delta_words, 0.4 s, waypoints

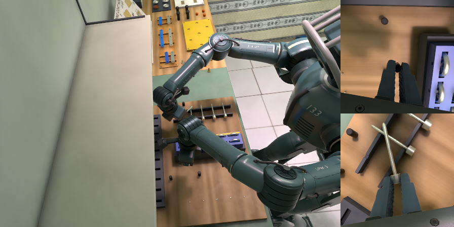R -59 899 714, 22 94 26, 75 0 -66, 13. L -37 867 490, -11 99 3, 15 -1 99, 8. Base. Camera 969, -8 77 63, 99 11 0

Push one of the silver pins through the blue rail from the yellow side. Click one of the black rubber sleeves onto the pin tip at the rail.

R left 2 up 10 near 2 cw 44 close 12 L left 6 up 8 away 1 tipaway 4 ccw 33 tipright 26 close 2 B500500500
